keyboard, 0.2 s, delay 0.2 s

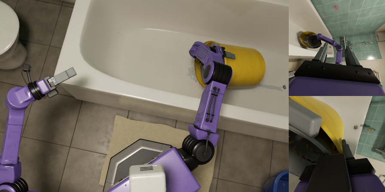R 470 1358 501, 89 46 -2, 45 -87 19, 34. L -251 956 297, 86 6 51, 22 -94 -27, 55. Camera 1715, 1 98 21, 100 -1 0

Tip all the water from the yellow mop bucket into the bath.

R> x34
